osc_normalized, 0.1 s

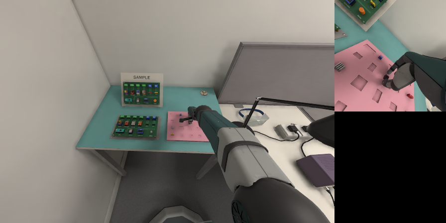R 134 659 27, -1 3 -100, 15 99 3, 10, tips 15 29 124, 15 64 125, 6 43 74. Base. Head 83 49. Camera -51 250 605, 7 65 -76, 99 -11 0

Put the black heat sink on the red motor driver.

[0.000, 0.000, 0.000, 0.000, 0.000, 0.000, 0.88, 0.000, 0.027, -0.004, 0.002, -0.022, 0.000, 0.000, 0.000, 0.000, 0.000, 0.000, 0.000, 0.000, 0.000]
